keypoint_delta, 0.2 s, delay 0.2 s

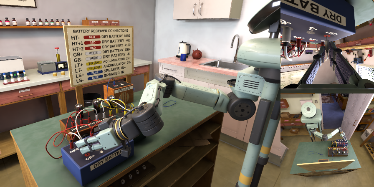R -180 369 510, -83 51 24, -28 0 -96, 11. Base. Camera 482, 0 35 94, 100 -1 0

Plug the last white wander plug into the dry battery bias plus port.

R477470507549560482551560491 B500500500
